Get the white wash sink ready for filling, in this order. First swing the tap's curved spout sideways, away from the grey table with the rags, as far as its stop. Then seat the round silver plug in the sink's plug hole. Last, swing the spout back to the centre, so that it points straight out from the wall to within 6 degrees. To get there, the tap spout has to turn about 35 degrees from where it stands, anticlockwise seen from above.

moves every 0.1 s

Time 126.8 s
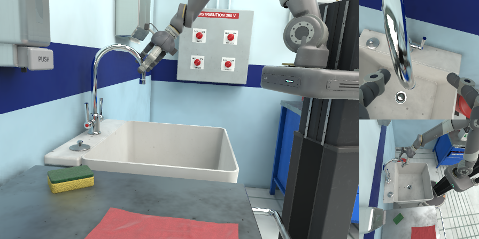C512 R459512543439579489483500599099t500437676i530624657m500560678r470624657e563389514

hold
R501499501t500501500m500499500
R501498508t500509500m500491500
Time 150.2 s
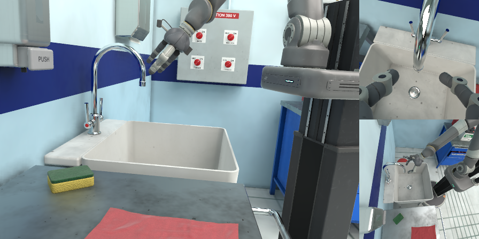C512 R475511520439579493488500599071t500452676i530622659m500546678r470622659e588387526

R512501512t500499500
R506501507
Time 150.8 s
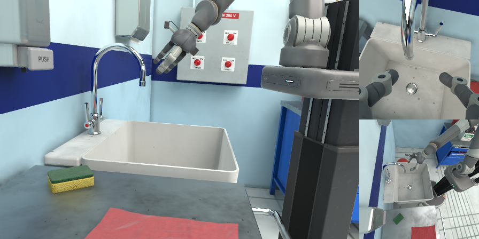C512 R481511526439579493488500599071t500452676i530622659m500546678r470622659e594388530

R506501506e504499498
R506500507e502497493
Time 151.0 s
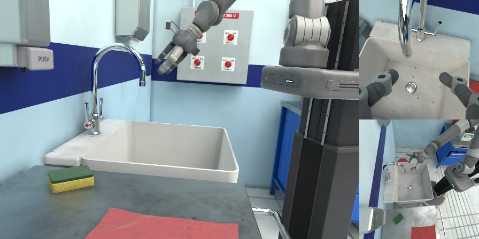C512 R482512527439579493488500599071t500452676i530622659m500546678r470622659e595388531

R506500507e501496491
R505500507e500496490
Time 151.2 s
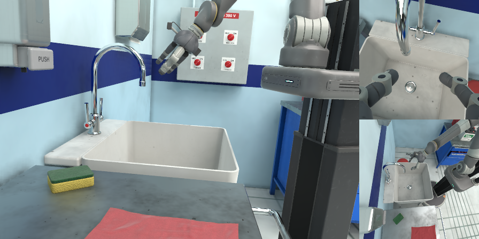C512 R483512529439579493488500599071t500452676i530622659m500546678r470622659e595387529

R505500507e499496490
R504500506e498496491
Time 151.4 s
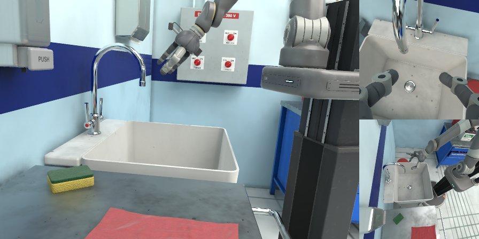C512 R484512530439579493488500599071t500452676i530622659m500546678r470622659e595387527

R503500503
hold
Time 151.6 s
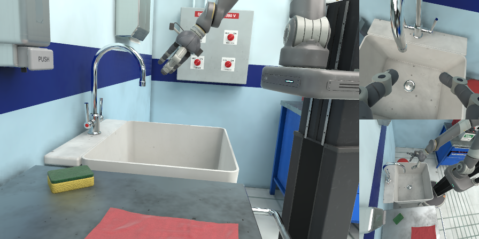C512 R485512531439579493488500599071t500452676i530622659m500546678r470622659e595386526

hold
hold
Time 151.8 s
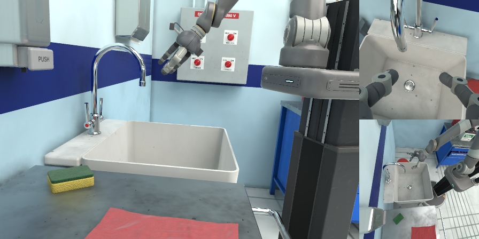C512 R485512531439579493488500599071t500452676i530622659m500546678r470622659e595386525

hold
hold
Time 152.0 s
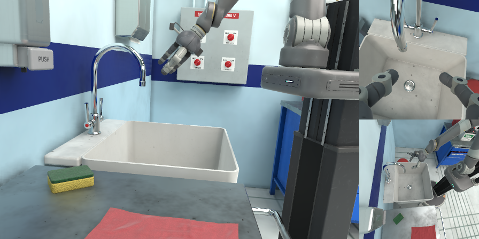C512 R485512531439579493488500599071t500452676i530622659m500546678r470622659e595386525

hold
hold
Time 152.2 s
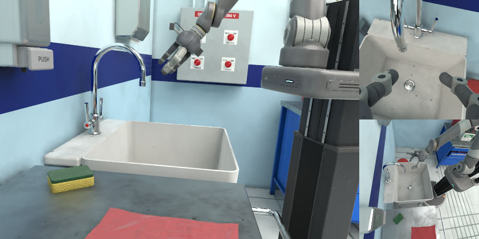C512 R485512531439579493488500599071t500452676i530622659m500546678r470622659e595386525

hold
hold
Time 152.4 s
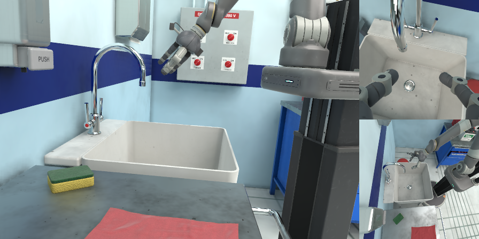C512 R485512531439579493488500599071t500452676i530622659m500546678r470622659e595386525

done
